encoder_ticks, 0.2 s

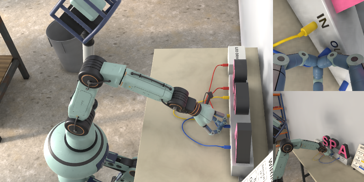R joints -7 4 98 14 20 40, 633 92 900, 68 18 -71, 57 -75 35, 0, tips 0 -9 133, 5 3 130, -9 4 132. Torso joints 11. Base. Camera 813 -894 2227, -33 60 -73, 93 35 -14
1973,2099,3161,2208,2281,2500,0,0,-9,133,5,3,130,-9,4,132,11,0,0,2048

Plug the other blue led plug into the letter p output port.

1972,2107,3154,2209,2275,2500,0,0,1,126,-4,-2,123,5,-3,122,11,0,0,2048
